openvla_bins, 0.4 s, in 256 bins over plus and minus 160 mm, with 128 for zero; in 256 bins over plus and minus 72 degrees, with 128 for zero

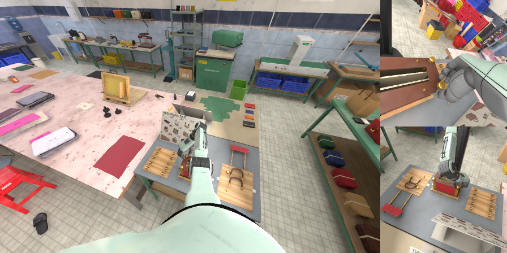R -29 219 978, 0 70 72, -91 30 -29, 30, tips 20 32 148, 31 81 150, 8 81 149, -13 49 80. Base. Head 23 46. Camera 1011, 0 -70 -72

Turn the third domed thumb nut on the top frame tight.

128 129 128 128 130 130 47 128 131 128 128 123 128 128 124 128 128 128 128 128 128 128 128 128
